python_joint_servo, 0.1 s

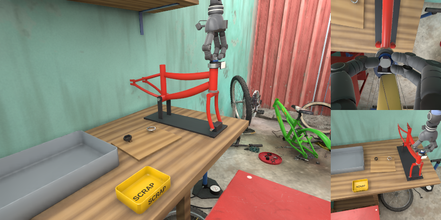R joints 122 36 -119 116 -71 19 -84, 686 -178 1108, 0 0 -100, -32 -95 0, 25, tips 0 -26 157, 15 21 159, -15 22 158. Torso joints 745. Base. Camera 586 673 1169, 35 -88 -32, -93 -35 -4
arm.servo_j([2.125, 0.629, -2.071, 2.027, -1.244, 0.325, -1.474])
arm.gripper.move(0.025)
arm.move_thumb(0.000, -0.026, 0.157)
arm.move_index(0.015, 0.021, 0.159)
arm.move_middle(-0.015, 0.022, 0.158)
torso.move(0.745)
base.move(0.000, 0.000, 0.000)

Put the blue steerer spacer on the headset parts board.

arm.gripper.move(0.009)
arm.move_thumb(0.000, -0.019, 0.156)
arm.move_index(0.015, 0.016, 0.158)
arm.move_middle(-0.015, 0.017, 0.157)
